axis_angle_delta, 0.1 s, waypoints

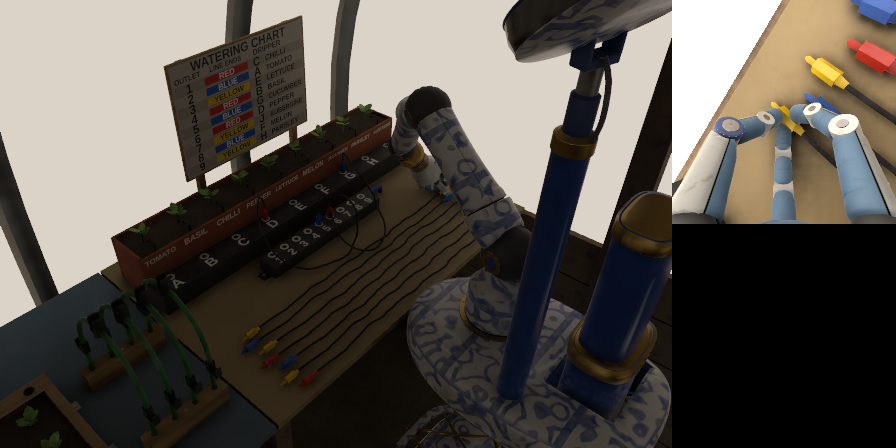R 470 -385 19, -15 -62 -77, -13 78 -61, 11, tips 0 -10 147, 15 7 147, -13 6 146. Base. Camera -322 887 1037, 55 -57 -62, -73 -69 -1

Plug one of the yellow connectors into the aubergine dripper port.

position: -0.1 0.0 0.0; rotation: -0.04 -0.14 0.99 0.3; gripper: 0.0; thumb: 0.0 0.6 -0.3; index: -1.0 -0.5 -0.4; middle: 0.9 -0.4 -0.3
base: 0.0 0.0 0.0
